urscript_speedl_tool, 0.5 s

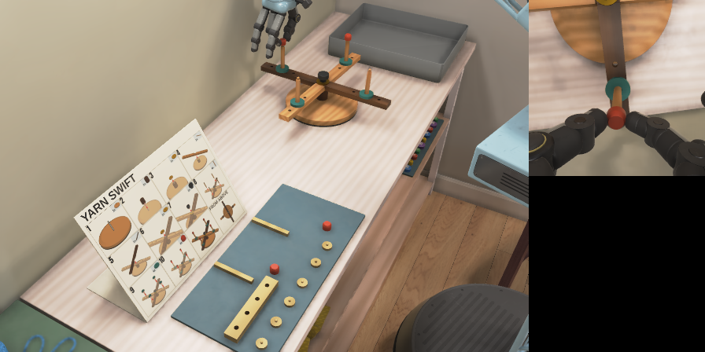R 51 803 1590, 1 100 2, -67 3 -74, 17, tips 0 -22 175, 30 94 176, 0 18 178, -30 94 176. Base. Camera 1006, 0 65 76, 100 1 0

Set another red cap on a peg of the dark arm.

speedl(in_tool([0.004, -0.002, 0.008, 0.00, 0.00, 0.00]), a=5)
rq_move(252)
set_thumb([0.000, 0.000, 0.000])
set_index([0.000, 0.000, 0.000])
set_middle([0.000, 0.000, 0.000])
set_ring([0.000, 0.000, 0.000])
set_base([0.000, 0.000, 0.000])
